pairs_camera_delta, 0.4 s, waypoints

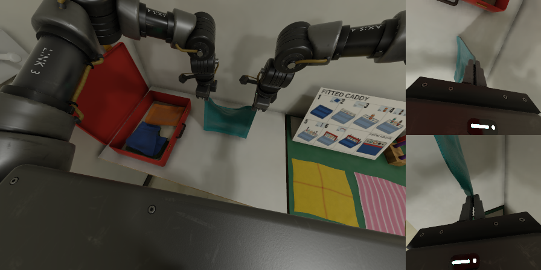R 225 -122 597, 5 27 96, 27 -93 25, 6. L 18 -172 629, 8 28 96, 27 -93 25, 3. Base. Head 10 58. Camera 1499, 0 -53 -85

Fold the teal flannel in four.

R: grip=+1 | L: position x=+0 y=+0 z=+0 rotation rx=+0.1 ry=+0.0 rz=+0.0 grip=-2 | base forward=+0 left=+0 turn_left=+0.0
